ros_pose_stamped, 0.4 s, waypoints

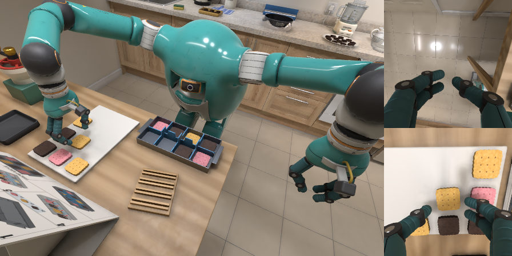R 561 -157 58, 0 0 -100, 99 12 0, 54, tips 0 -36 146, 12 35 147, -12 35 147. L 435 481 152, -2 11 -99, 11 -99 -11, 12, tips 0 15 145, 12 -14 146, -12 -14 146. Base. Camera 758 337 510, -65 -31 -69, -50 86 8
right_pose: {position: {x: 0.5610, y: -0.1566, z: 0.0583}, orientation: {x: 0.665, y: 0.747, z: 0.000, w: 0.002}}
right_gripper: {position: 0.0541}
right_thumb: {thumb_x: 0.0000, thumb_y: -0.0362, thumb_z: 0.1457}
right_index: {index_x: 0.0115, index_y: 0.0350, index_z: 0.1465}
right_middle: {middle_x: -0.0115, middle_y: 0.0351, middle_z: 0.1466}
left_pose: {position: {x: 0.4355, y: 0.4806, z: 0.1517}, orientation: {x: -0.997, y: -0.053, z: 0.008, w: 0.055}}
left_gripper: {position: 0.0119}
left_thumb: {thumb_x: 0.0000, thumb_y: 0.0151, thumb_z: 0.1450}
left_index: {index_x: 0.0115, index_y: -0.0137, index_z: 0.1463}
left_middle: {middle_x: -0.0115, middle_y: -0.0139, middle_z: 0.1464}
base: {forward: 0.0000, left: 0.0000, turn_left: 0.000}

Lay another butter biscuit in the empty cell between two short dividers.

right_pose: {position: {x: 0.5606, y: -0.1555, z: 0.0264}, orientation: {x: 0.649, y: 0.760, z: 0.001, w: 0.007}}
right_gripper: {position: 0.0547}
right_thumb: {thumb_x: 0.0000, thumb_y: -0.0361, thumb_z: 0.1463}
right_index: {index_x: 0.0115, index_y: 0.0352, index_z: 0.1465}
right_middle: {middle_x: -0.0115, middle_y: 0.0352, middle_z: 0.1465}
left_pose: {position: {x: 0.4355, y: 0.4805, z: 0.1517}, orientation: {x: -0.997, y: -0.053, z: 0.009, w: 0.055}}
left_gripper: {position: 0.0112}
left_thumb: {thumb_x: 0.0000, thumb_y: 0.0153, thumb_z: 0.1450}
left_index: {index_x: 0.0115, index_y: -0.0134, index_z: 0.1463}
left_middle: {middle_x: -0.0115, middle_y: -0.0134, middle_z: 0.1464}
